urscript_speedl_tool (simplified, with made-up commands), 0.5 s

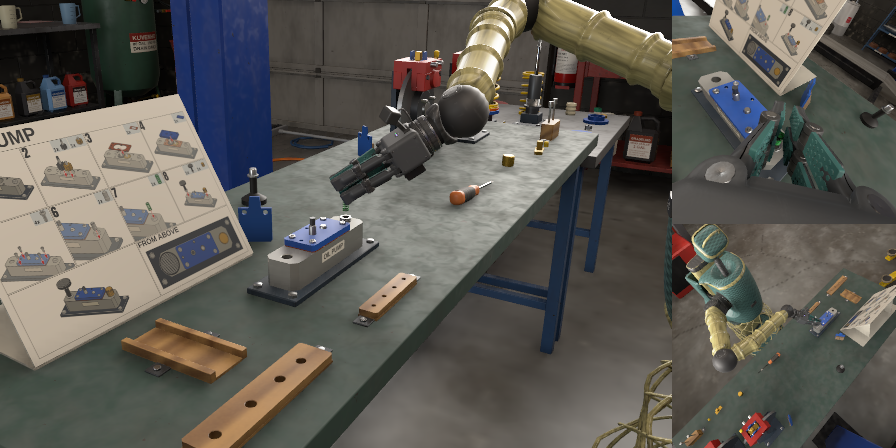R 18 333 1060, -84 54 -8, -9 0 100, 10. Camera 453, 0 36 93, 100 0 0

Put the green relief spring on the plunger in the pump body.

speedl(in_tool([-0.008, 0.003, 0.003, 0.00, 0.00, 0.00]), a=5)
rq_move(238)
